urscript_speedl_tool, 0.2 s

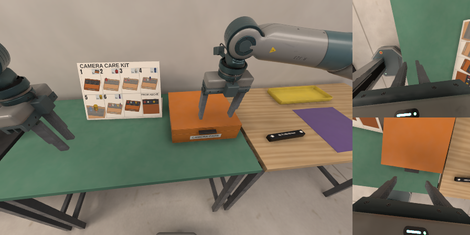R 144 347 381, -1 99 12, 99 0 10, 100. L -339 353 262, 8 100 1, -11 0 99, 30. Base. Head 0 44. Camera 562, 0 69 72, 100 0 0

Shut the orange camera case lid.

halt
